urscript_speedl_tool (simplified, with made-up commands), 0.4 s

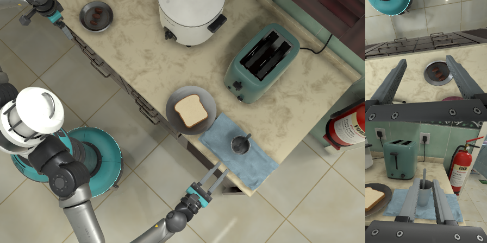R 139 1211 85, 67 13 73, 74 0 -67, 24. L -427 1199 587, 0 100 0, -69 0 72, 80. Camera 2188, 1 98 20, 100 -1 0

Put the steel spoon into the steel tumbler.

right: speedl(in_tool([0.001, 0.000, -0.004, -0.01, 0.00, 0.00]), a=5)
right: rq_move(178)
left: speedl(in_tool([0.000, 0.000, 0.000, 0.00, 0.00, 0.00]), a=5)
left: rq_move(0)
